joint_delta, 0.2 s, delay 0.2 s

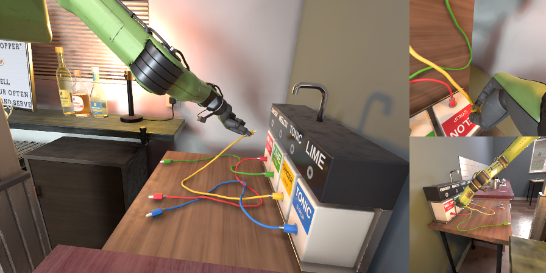R joints -13 52 88 -51 -26, 392 -619 143, -3 -92 -39, 84 19 -51, 4, tips 17 33 123, 16 59 125, 6 45 62, -10 43 56. Torso joints 892. Base. Camera -374 -671 393, 90 26 -34, 29 -95 5

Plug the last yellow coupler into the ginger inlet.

R741415347227277496t502528488i504473487m500500500r500500500 B500500500
